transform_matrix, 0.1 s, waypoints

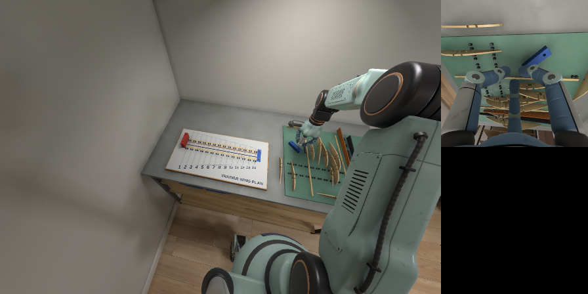R 534 -91 117, -9 -2 -100, 84 -53 -7, 16, tips 0 -16 146, 14 8 146, -14 8 146. Base. Camera 37 224 737, 53 11 -84, 20 -98 0
matrix: 0.531 0.843 -0.088 0.534 0.845 -0.534 -0.017 -0.091 -0.061 -0.066 -0.996 0.117; gripper: 0.016; thumb: 0.000 -0.016 0.146; index: 0.014 0.008 0.146; middle: -0.014 0.008 0.146
base: 0.000 0.000 0.000

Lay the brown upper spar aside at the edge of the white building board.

matrix: 0.775 0.628 -0.066 0.544 0.630 -0.776 0.022 -0.188 -0.038 -0.058 -0.998 0.117; gripper: 0.017; thumb: 0.000 -0.017 0.146
